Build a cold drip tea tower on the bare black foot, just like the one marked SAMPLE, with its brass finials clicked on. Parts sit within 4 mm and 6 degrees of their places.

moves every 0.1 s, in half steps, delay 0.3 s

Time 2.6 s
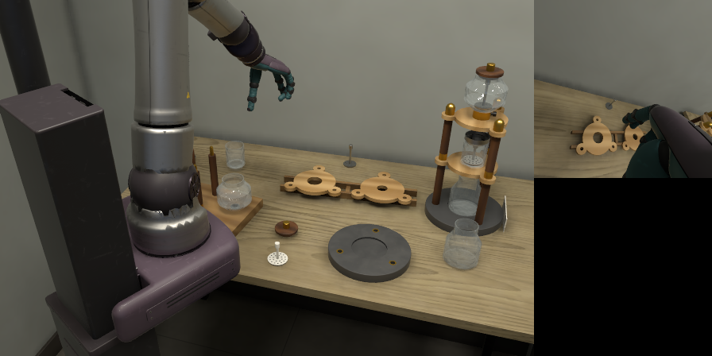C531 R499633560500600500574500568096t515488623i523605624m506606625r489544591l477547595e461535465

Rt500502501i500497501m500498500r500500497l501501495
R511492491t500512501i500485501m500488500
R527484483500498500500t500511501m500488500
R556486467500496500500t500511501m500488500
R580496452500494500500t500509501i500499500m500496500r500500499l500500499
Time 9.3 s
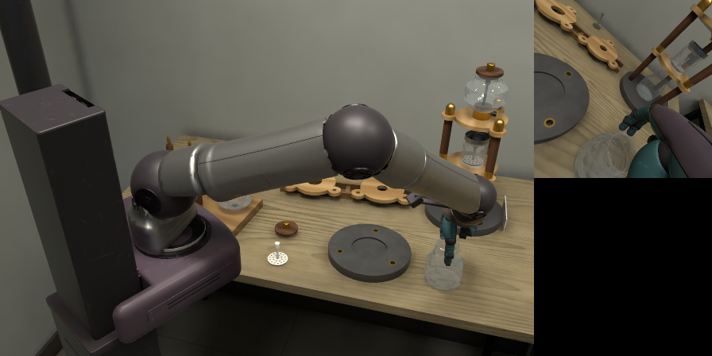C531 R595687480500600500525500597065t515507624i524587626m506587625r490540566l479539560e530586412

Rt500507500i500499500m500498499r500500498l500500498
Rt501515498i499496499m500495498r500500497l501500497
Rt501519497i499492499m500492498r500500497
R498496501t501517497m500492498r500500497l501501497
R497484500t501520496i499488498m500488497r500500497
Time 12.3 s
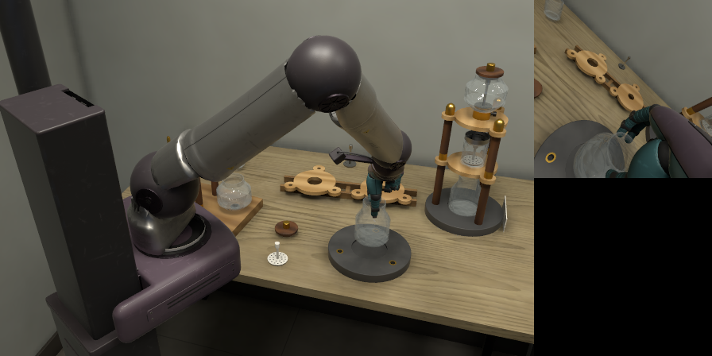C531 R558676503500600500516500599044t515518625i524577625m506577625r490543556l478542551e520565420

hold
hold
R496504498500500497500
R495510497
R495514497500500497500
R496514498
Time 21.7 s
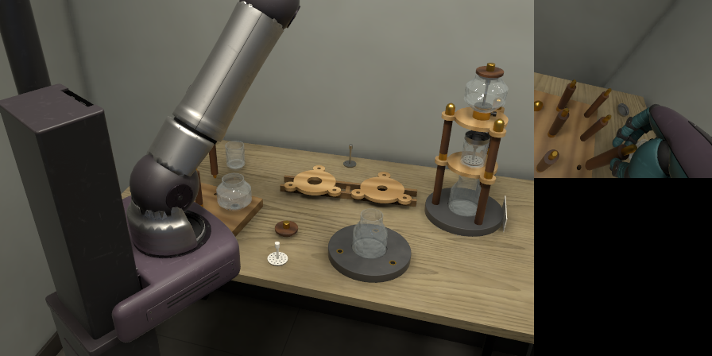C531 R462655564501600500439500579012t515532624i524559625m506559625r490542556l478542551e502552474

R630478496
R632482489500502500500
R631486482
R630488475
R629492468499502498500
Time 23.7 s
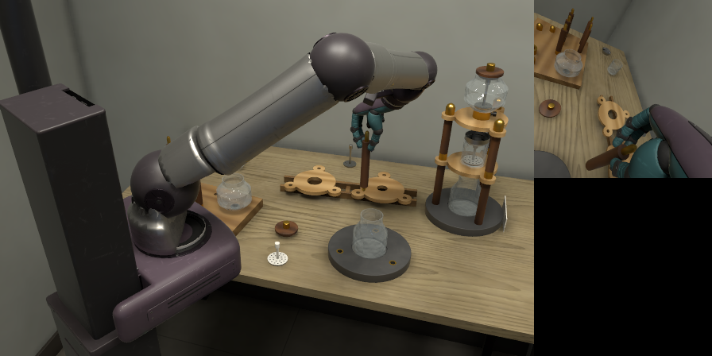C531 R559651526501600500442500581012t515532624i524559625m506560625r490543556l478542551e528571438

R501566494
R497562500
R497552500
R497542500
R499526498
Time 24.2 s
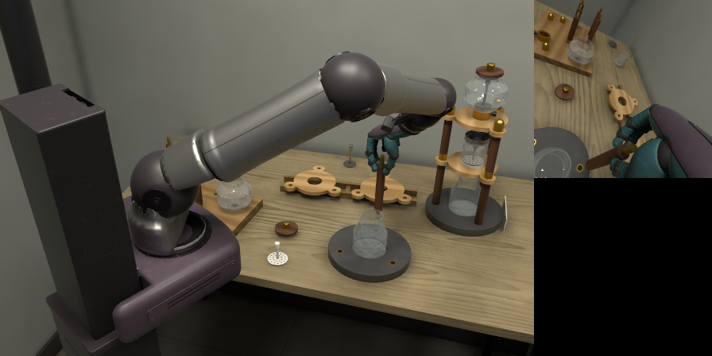C531 R564662519501600500442500581012t515532624i524559625m506560625r490543556l478542551e532577436

hold
hold
hold
R498498501
hold
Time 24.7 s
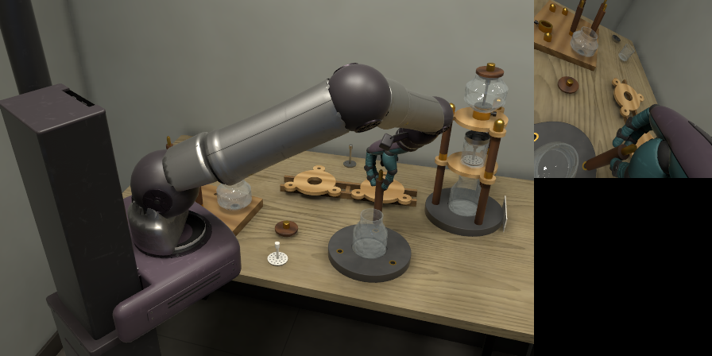C531 R564670519501600500442501581012t515532624i524559625m506560625r490543556l478542551e533580436

R498502501
R498508501
R497514503
R497516503
R497516500
R499516498
R499518498
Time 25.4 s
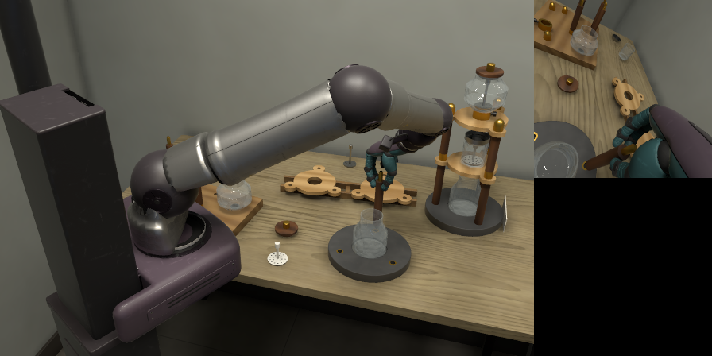C531 R564671520501600500442501581012t515532624i524559625m506560625r490543556l478542551e534581437

R499518498
R499516498
R499508498499500498500
hold
Rt500511497i498494498
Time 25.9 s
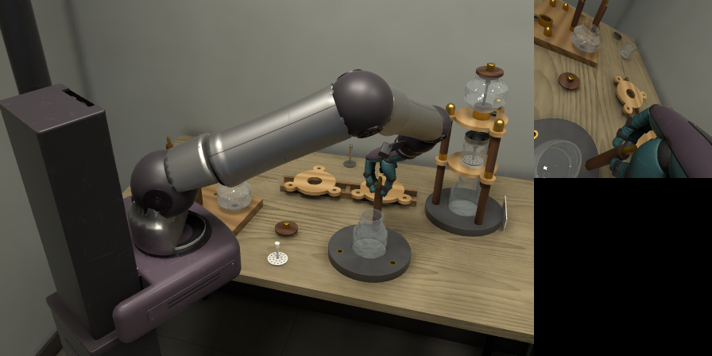C531 R564675520501600500442501581012t515532624i524559625m506560625r490543556l478542551e535583437

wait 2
Rt500505499i500497499m500497499
Rt501500500i501500500m500499500
Rt500498500i500502500m500502500
Rt500496500i500504500m500505500
Rt500492500i500510500m500510500r500499502l500499501
R497500500r500497503l501498505
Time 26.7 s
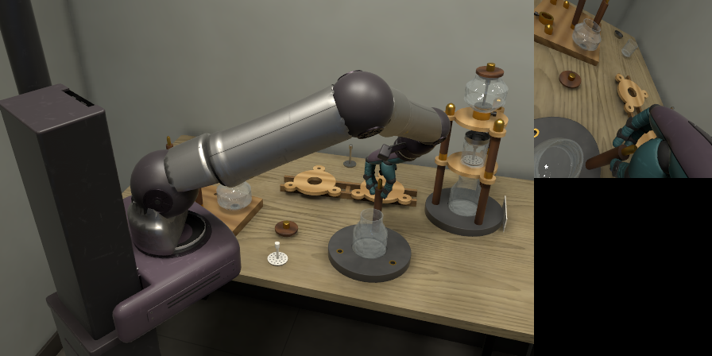C531 R564676520501600499442501581015t515530624i524560625m506560625r490543556l478542551e535583437

Rt500497500r500498506l500499503
Rm501501500r500499504l501498503
R499484498l501498503
R499460498r500500502
R499434498r500500502
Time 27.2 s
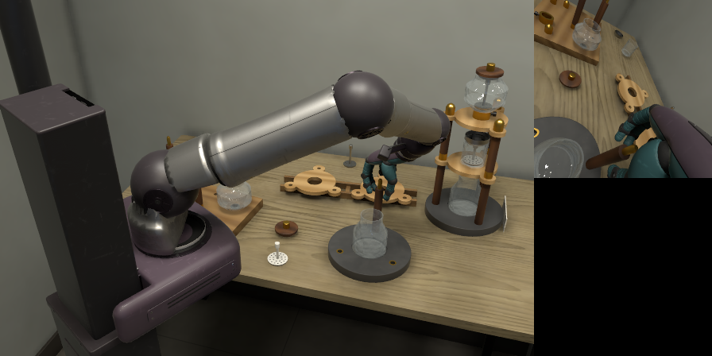C531 R564676520501600499442501581032t515523624i524570625m506570625r490540561l478540555e535583437

R497422500r500500502l500500502
R484424506t500496500i500503500m500504500r500500502
R462436516r500500502
R432450528498498501500t500497500r500500502l500501501
R406462540500496503500
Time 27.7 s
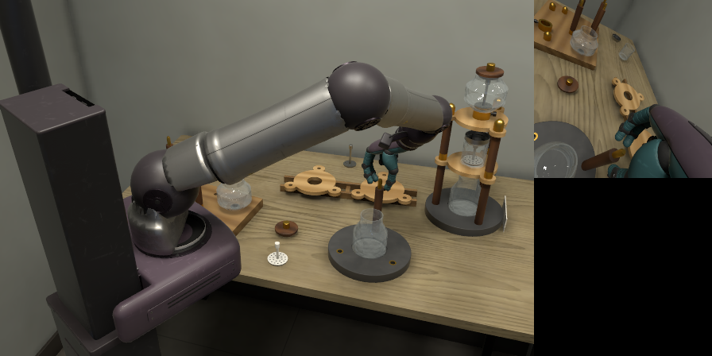C531 R564666520501600499442501581031t515524624i524570625m507570625r490540564l479538558e532577437

R388470547501496502500
R380476550500496500500
R378482550500496500500
R379484552500494500500
R379488552501494502500
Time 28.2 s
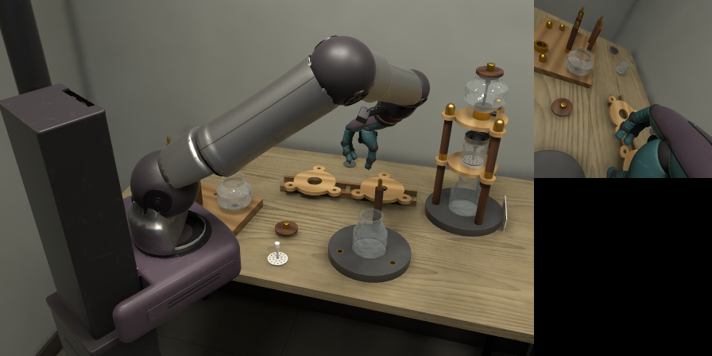C531 R547656527501600499440501580038t515520624i524573626m507574625r490540566l478539560e525567439

R380488550501494502500
R378490550501494502500
R378492550
R378494550502494499500
R378496550
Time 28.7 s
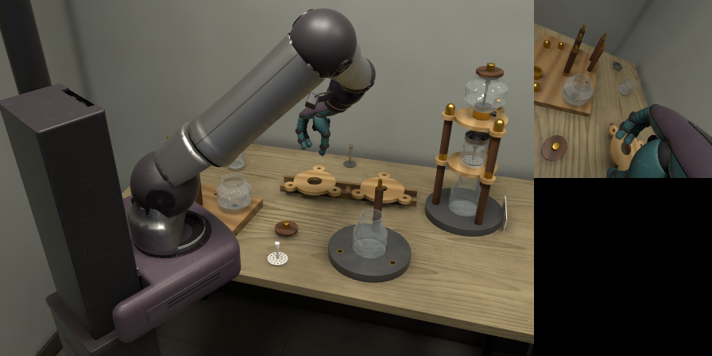C531 R521654539501600499437501578038t515520624i524573626m507574625r490540566l478539560e519560446

R380496550501494502500
R380498550501494502500
R380500550501494502500
R378502550501494502500
R379502549
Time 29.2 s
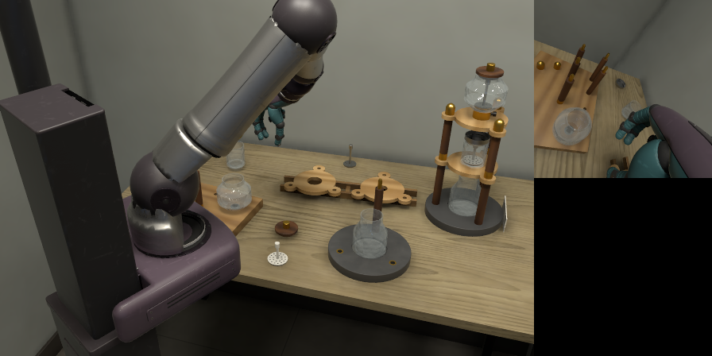C531 R494653550501600499434501575038t515520624i524573626m507574625r490540566l478539560e513555458

R379504549503496500500
R380506550502496499500
R380510550502496499500
R388516547500496500500
R398522541501496502500
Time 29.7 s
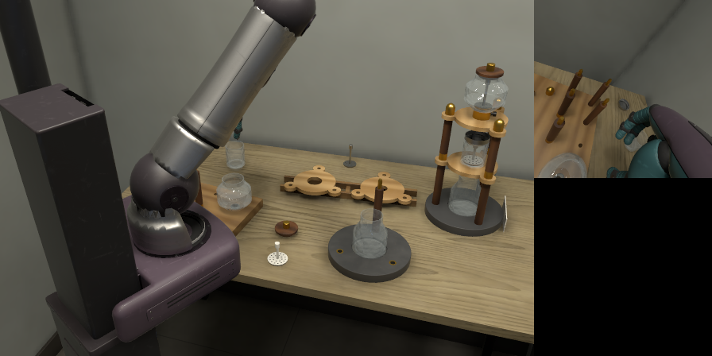C531 R466654563500600500431500572038t515520624i524573626m507574625r490540566l478539560e505554473

R423528530
R453534516
R481530505
R494518499
hold
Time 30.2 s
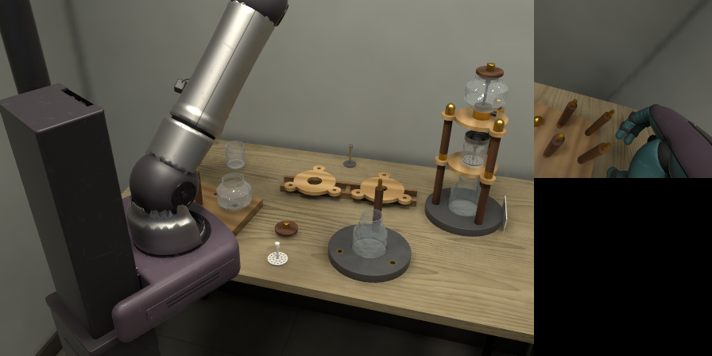C531 R446658571500600500429500571038t515520624i524573626m507574625r490540566l478539560e496557488

hold
hold
R499516498
R497534500
R497548500
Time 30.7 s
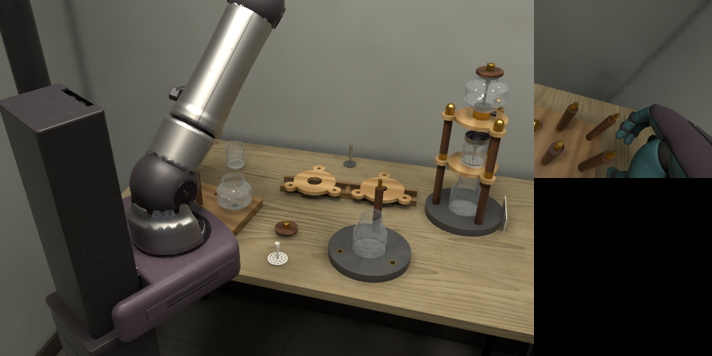C531 R445662572500600500429500571038t515520624i524573626m507574625r490540566l478539560e496558489

R497552500
R499550498
R500544497
R500528497
hold
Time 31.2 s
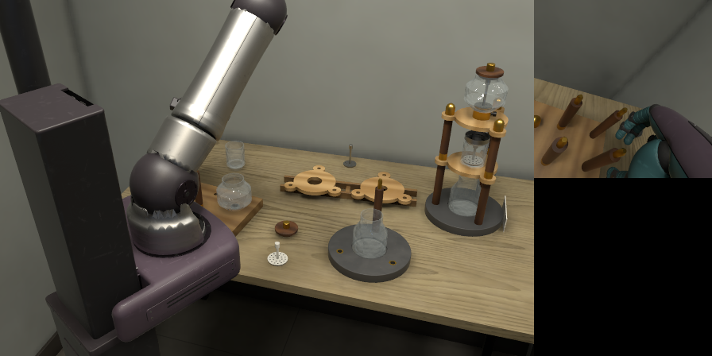C531 R445671572500600500429500571038t515520624i524573626m507574625r490540566l478539560e497563495

hold
Rt500506500i500494500m500494500
Rt500512500i500488500m500488500
Rt500512500i500487500m500488500
Rt500511500i500494500m500489500
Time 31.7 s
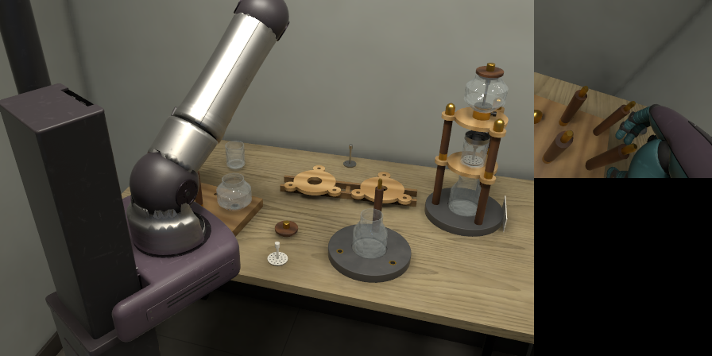C531 R445675572500600500429500571032t515523624i524570626m507570626r490540566l478539560e498565496

Rt500503500i500494500m500494500
Rt500501499i499497499m500498499
Rt501508497i499494498m499496497r500500498l501500498
Rt502516494i498494497m499494496r500500497
R500496497t502517494i499494497m499493496r500500497l501500497
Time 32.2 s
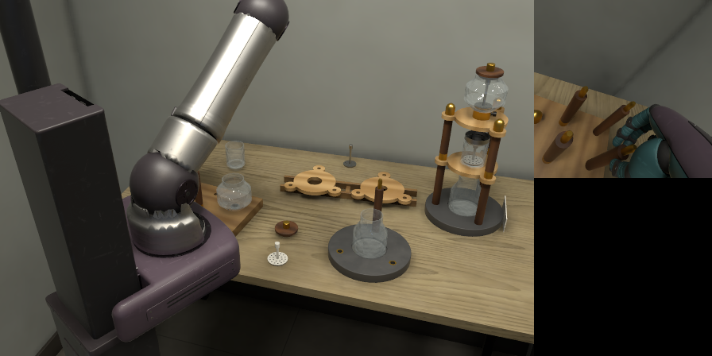C531 R445675572500600500429500571014t515530625i524559626m507560626r490540566l478539560e498565496

R500482497t501512497i499495499m500494498r500500497
R500466497t501510498i499494499r500500497l501500497
R499452498t500510497r500500497
R499450498i499494498r500500497l500500498
R500464497r500501497l500500498
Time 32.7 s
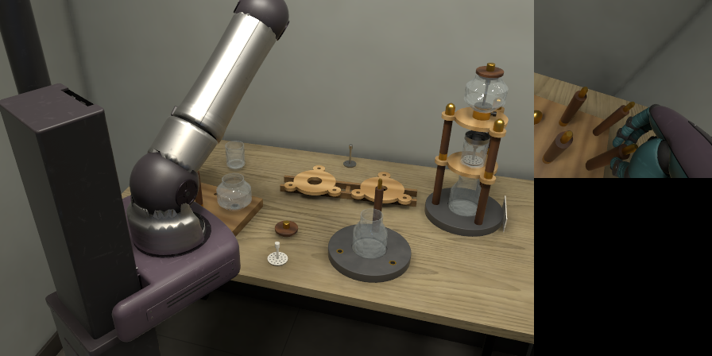C531 R445673572500600500429500571012t515533624i524559626m506561626r490540562l479539556e498564495

R500480497
Rr500501498l500501498
hold
hold
R517480496r499501499l500501499
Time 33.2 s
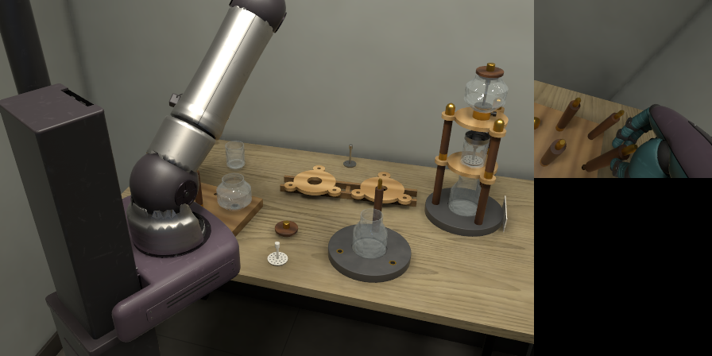C531 R445666572500600500429500571012t515532624i524558625m506560626r490541558l479540552e497560492

R540462492500502500500
R573446488502504499500
R595442480500506500500t501511497r500502499
R610444476500508500500
R616446471500508500500
R617450465500508500500t501512496m500493497l500501500
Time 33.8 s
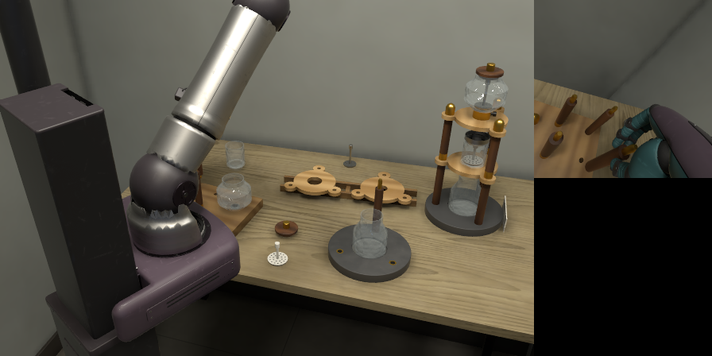C531 R452660571500600500430500572012t515532624i524558625m506560626r490542556l478541551e501557484

R617454459500508500500t501511497
R618456454500508500500
R618458451500510500500
R615460448500510500500
R614462444498510501500t501512496
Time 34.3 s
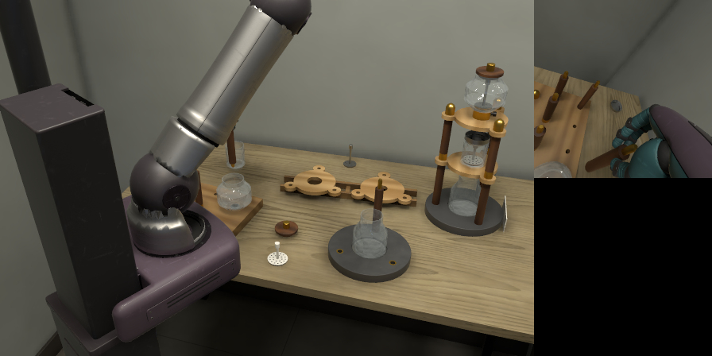C531 R480648564500600501435499576012t515532624i524558625m506560626r490543556l478542551e508554467

R612464440498510501500
R612466435500510500500
R610470432500510500500t501513496
R607472429500510500500
R606474424500512500500
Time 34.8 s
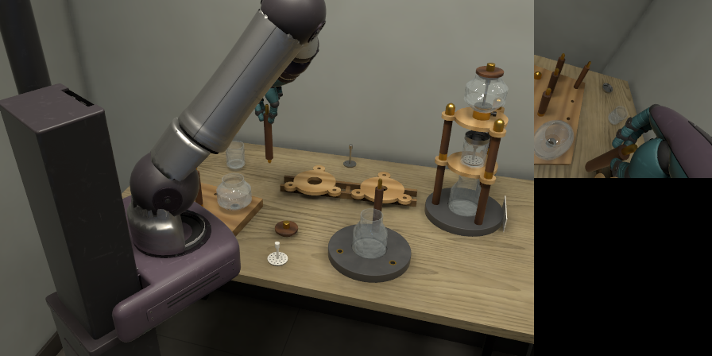C531 R503641553500600501441499581012t515532624i524558625m506560626r490544556l478542551e511553451

R604476421500512500500t502514496i499494498m499492497
R601480418500512500500
R598482415498510501500
R596488412498510501500t501513496i498494498m500492496
R595490408500510500500t501511497i498495498m500493497
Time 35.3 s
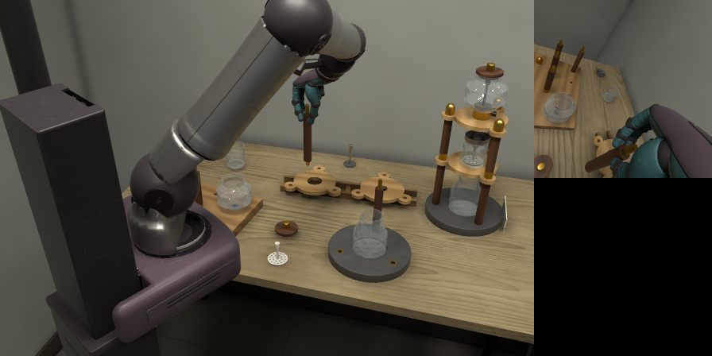C531 R526635537500600501448499585012t515532624i524558625m506560626r490544556l478542551e512553438

R592498405500510500500
R587502401500510500500
R583512400500508500500m500494497
R579520398500508500500
R573534397499508498500
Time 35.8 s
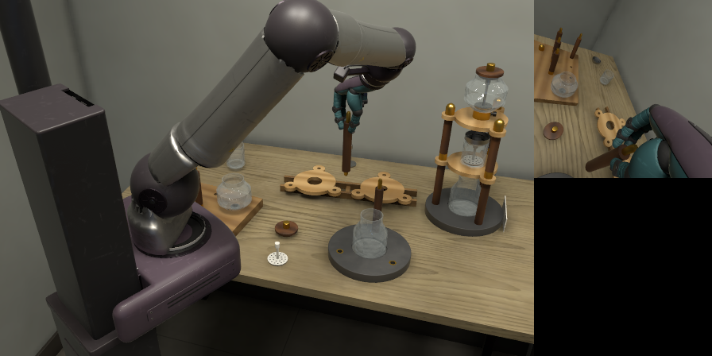C531 R549634516499600502455498589012t515532624i524558625m506560625r490544556l478542551e513555427

R566550401497508500500
R552572412498506501500
R539592431500506500500
R522606458
R508610478t500512496m500493497
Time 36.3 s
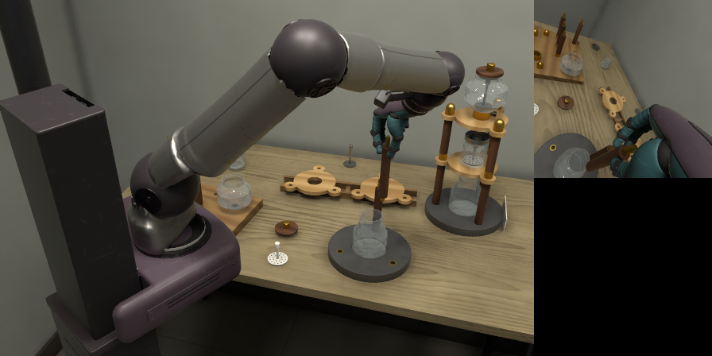C531 R564640496499600501460499592012t515532624i523558625m506560625r490544556l478542551e516561417

R499594493t500514496i499494498
R497574497t501515495i499493498m500492496
R497554500t501516495m500491496
R497542500
R498526501
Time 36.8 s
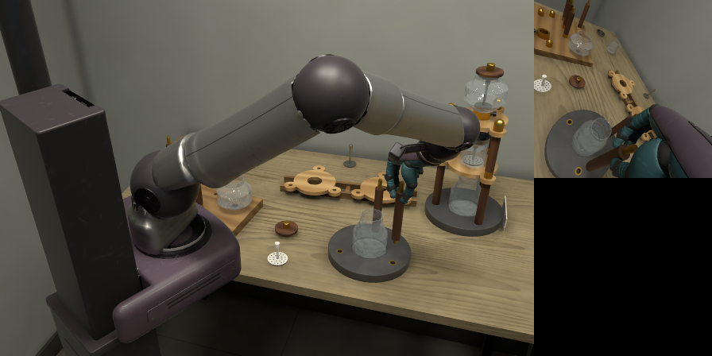C531 R568662489499600502462498593012t514532624i524558625m506560625r490544556l478542551e523571414

hold
hold
R497498500
hold
hold
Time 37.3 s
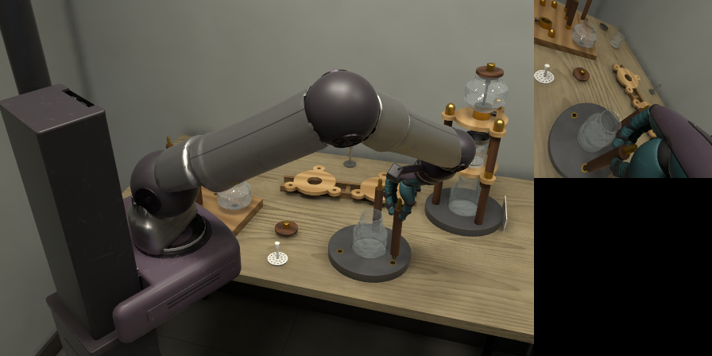C531 R568670489499600501462498593012t514532624i524558625m506560625r490544556l478542551e525574414

hold
R496498501
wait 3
R497506500498500501500
R497512500497500503500
R498518501
R498516501
R497516500
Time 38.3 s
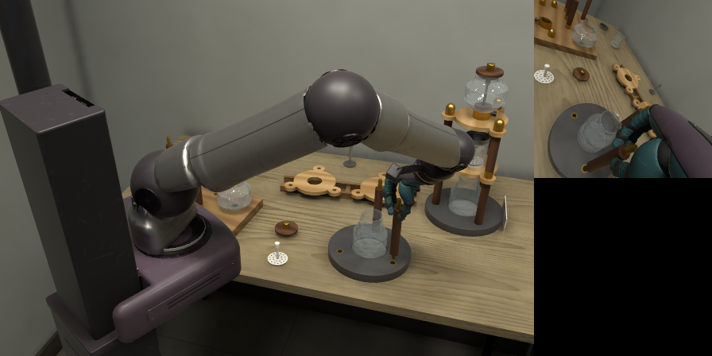C531 R568671489499600501462499593012t514532624i524558625m506560625r490544556l478542551e525575415

R497516500
R497518500
R497518500
R497512500
hold
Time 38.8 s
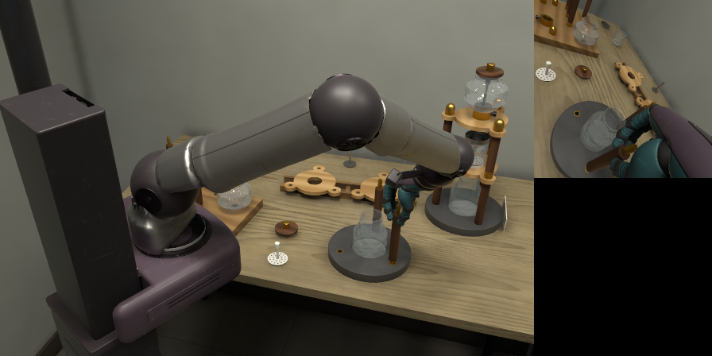C531 R568675489498600500462499593012t514532624i524558625m506560625r490544556l478542551e527577415

hold
Rt501512496i499495498m499493497
Rt500504499i500498499m500498499
Rt500499500i500501500m500501500
Rt500497500i500503500m501503500
Rt500495500i500505500m500505500
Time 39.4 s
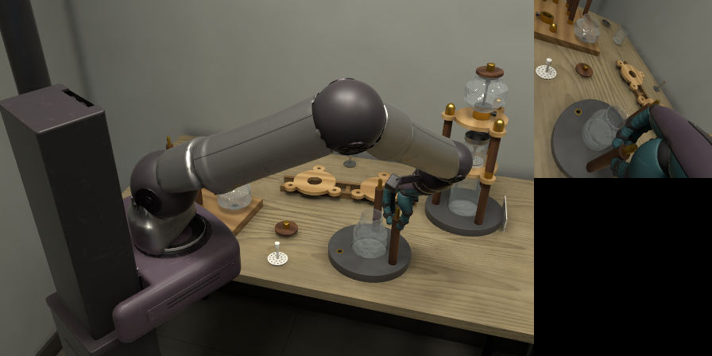C531 R568676489498600500462499593012t514532624i524558625m506560625r490544556l478542551e527578415

Rt500491500i500512500m500509500r500498503l501498503
Rt501494500i500509500m500507500r500499503l500499503
Rt501498500r500499505l500499504
R499494498r500499503l500499502
R499472498r500497504l501498504
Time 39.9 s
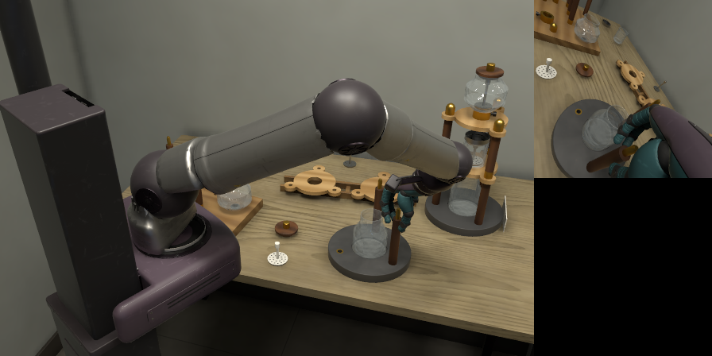C531 R568676489498600500462499593031t514523624i524569625m506569625r490542558l478541553e527578415

R499446498m500499500r500498504l501499504
R498426501r500500504
R493422504t500496500i499503500m500503500r500500502
R474432516500498500500r500500501l500500501
R450442531500496500500i500503500r500500501
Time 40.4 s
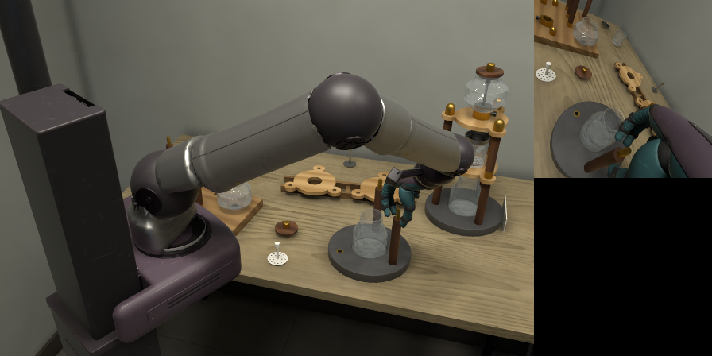C531 R568667489498600500462499593031t515524624i524570625m507570625r490540565l479539559e525574415

R423452548500494500500
R405460561500492500500
R393466568500490500500
R390470571500490500500
R389474570500490500500
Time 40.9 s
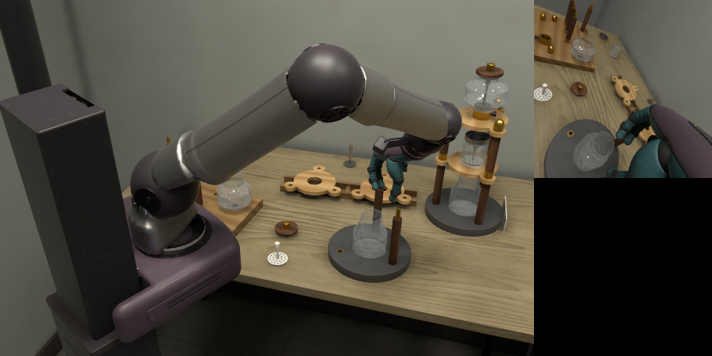C531 R557657496499600500459499591038t515520624i524573625m507573625r490540566l478539560e518564417

R387476571500490500500
R387480571501488502500
R387480571503488500500
R387482571503488500500
R387484571502488499500
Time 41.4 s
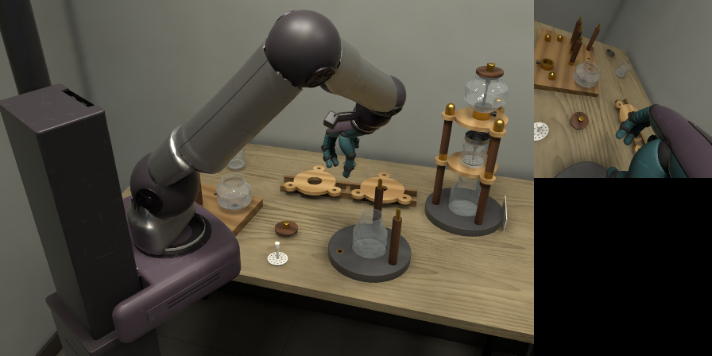C531 R533651512499600499452500588038t515520624i524573625m507573625r490540566l478539560e512555424

R387486571500486500500
R387486571500486500500
R387488571500486500500
R387488571502486499500
R387490571502486499500
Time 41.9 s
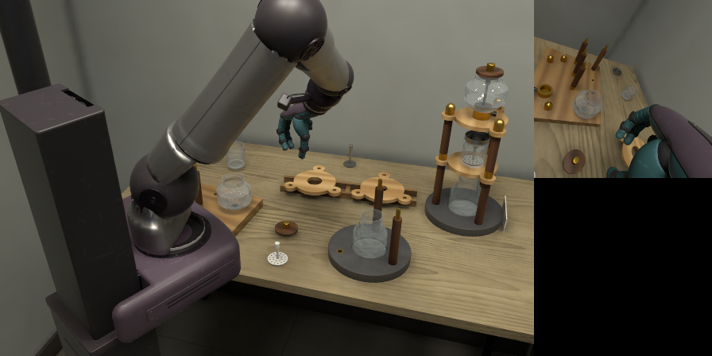C531 R509648528499600500444500583038t515520624i524573625m507573625r490540566l478539560e509550435

R387492571500486500500
R387494571500486500500
R390496571503486500500
R388496572503488500500
R389498570503488500500
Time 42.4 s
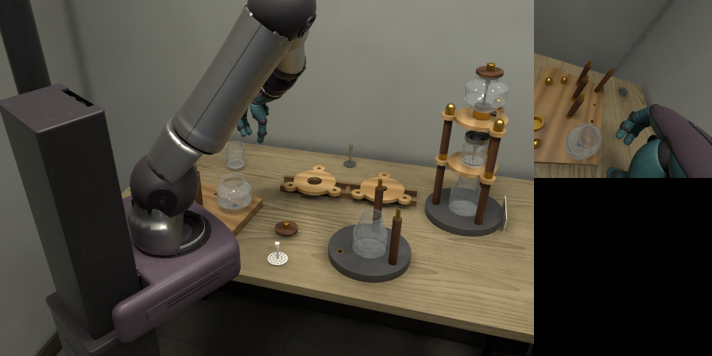C531 R482646545500600499434500575038t515520624i524573625m507573625r490540566l478539560e506548450

R387500571502488499500
R389504570502488499500
R387508571500488500500
R389512570500490500500
R390516568501490502500
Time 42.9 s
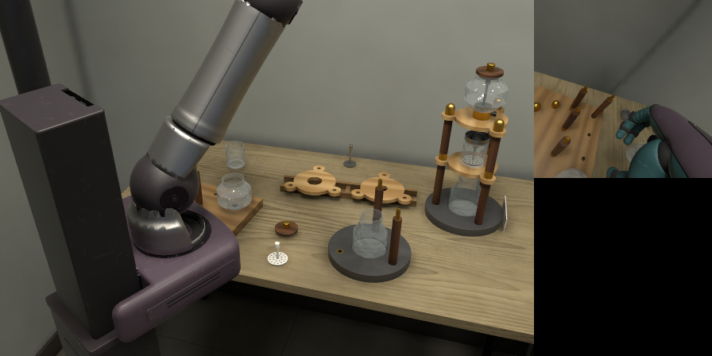C531 R460647560500600500428500570038t515520624i524573625m507573625r490540566l478539560e501550470

R392524567503492500500
R401538562503492500500
R411550553502494499500
R440558534
R467554517
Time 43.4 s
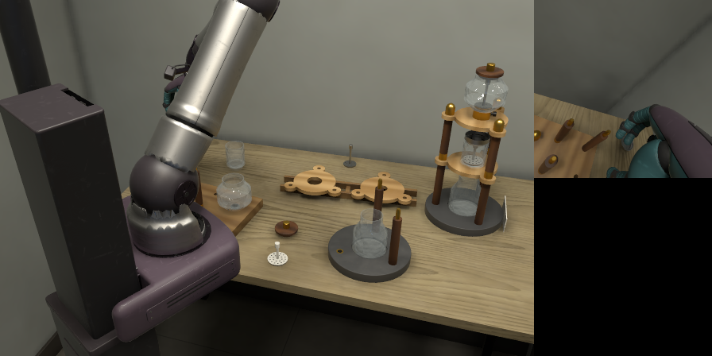C531 R437651576500600500423500564038t515520624i524573625m507573625r490540566l478539560e491556490

R490538503
hold
R500504497
hold
hold
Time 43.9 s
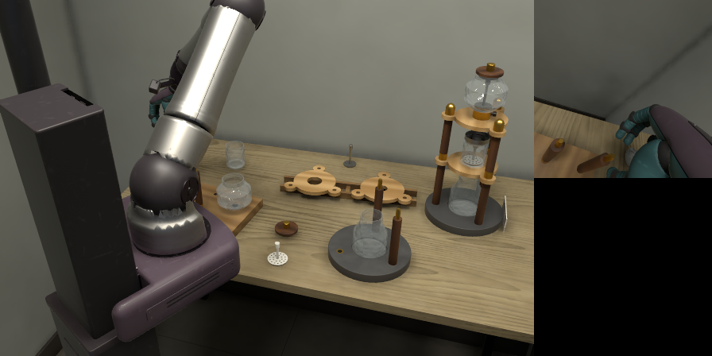C531 R429662580500600500422500563038t515520624i524574625m507573625r490540566l478539560e487562500

hold
hold
R502498496
hold
R502498496
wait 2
R500516497
R500534497
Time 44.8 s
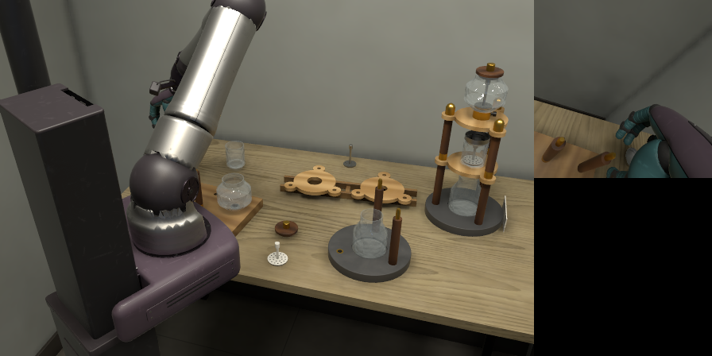C531 R429662580500600500422500563038t515520624i524574625m507573625r490540566l478539560e488562500

R500548497
R500552497
R499548498
R500544497
R500528497
hold
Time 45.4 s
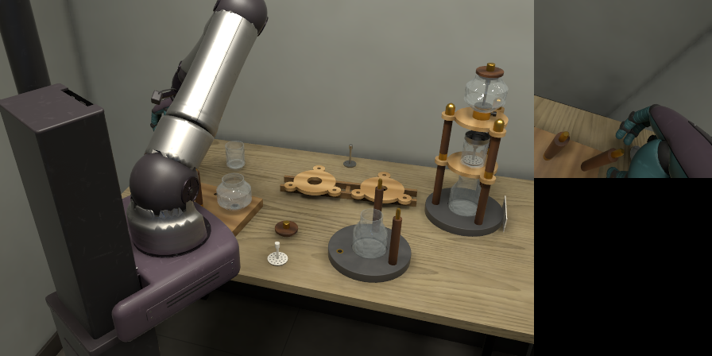C531 R429670580500600500422500563038t515520624i524574625m507573625r490540566l478539560e489567504

hold
Rt500506500i500495500m500494500
Rt500512500i500489500m500488500
Rt500512500i500489500m500488500
Rt500510500i500488500
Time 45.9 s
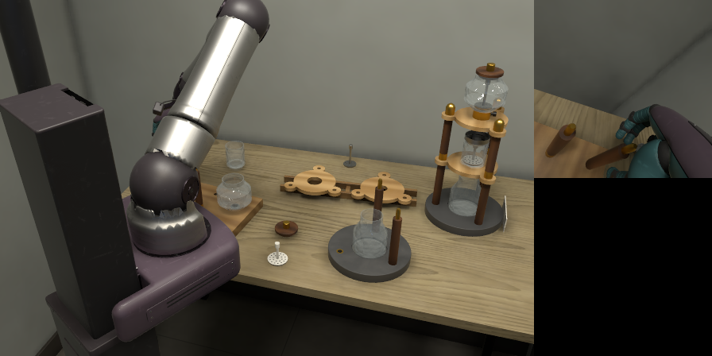C531 R429675580500600500422500563038t515520624i524573625m507573625r490540566l478539560e489569506

Rt500502500i500495500m500494500
Rt500499500i499500500m500498500
Rt501506498i499498499m499496498r500500499l501500499
Rt502514495i499495498m499495497r500500497l501500497
R499496498t501512496i499495498
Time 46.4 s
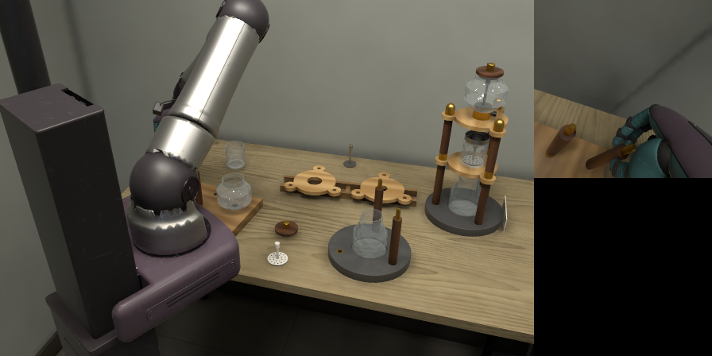C531 R429675580500600500422500563015t515531625i524560626m507560626r490540566l478539560e489569506

R499482498t501512497i499494498m500494498r500500497l501500497
R500464497t500511497r500500497l501500497
R500452497r500500497
R500450497t500512496r500500497l500500498
R500464497m500493497r500501497l500500498
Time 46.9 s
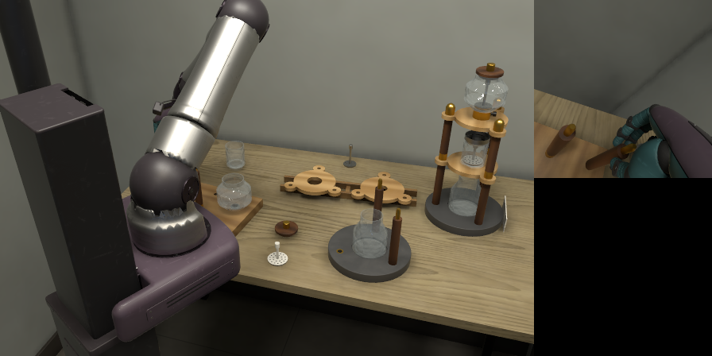C531 R429673580500600500422500563012t515533624i524560625m506560626r490540562l479539556e489568505

Ri499493498l500501498
Rt501513496r500501498l500501498
hold
Rr499501499l500501499
R503494497t501514496m499492497r499501499
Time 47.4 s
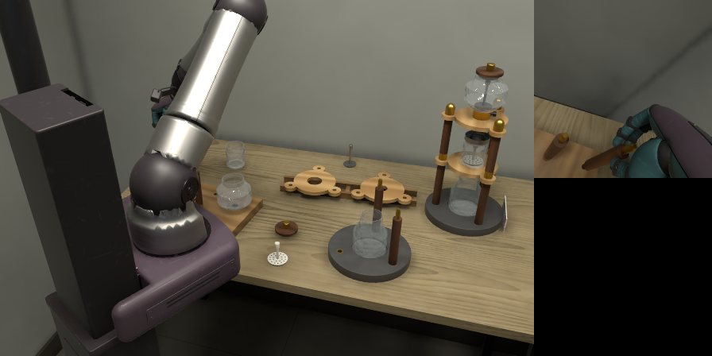C531 R429666580500600500422500563012t515533624i524560625m507560626r490541558l479540553e488564502

R520480496l500501499
R543464493m499492496r500501499
R577454486501502502500t501515495i498492497m500492496r500502499
R603452479501504502500
R619454471500506500500
R624458464500508500500t501516495
